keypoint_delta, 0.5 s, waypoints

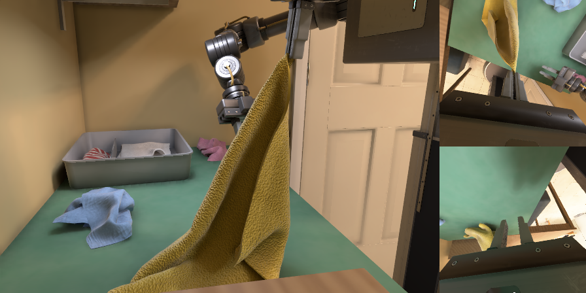R 74 181 745, 22 81 -54, 91 3 42, 23. L 120 -28 535, -8 99 11, -41 -14 90, 2. Base. Camera 301, 0 24 97, 100 0 0

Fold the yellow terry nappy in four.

R506509501504491489505488486 L518432507513497517507498525 B500500500
